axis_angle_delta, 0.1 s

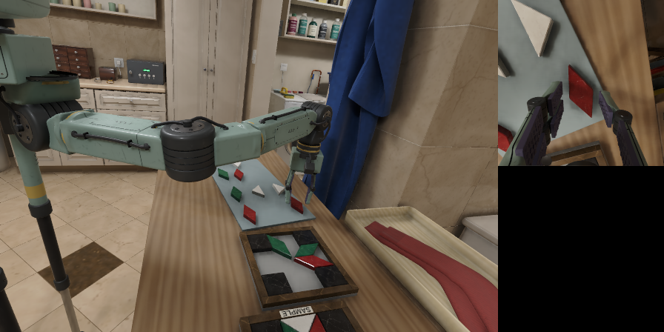R 845 -88 45, 0 0 -100, 92 -39 0, 47. Base. Camera 468 -664 422, 31 86 -40, 95 -30 10

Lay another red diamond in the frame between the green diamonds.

position: 0.0 0.0 -0.9; rotation: 0.49 -0.82 -0.30 0.1
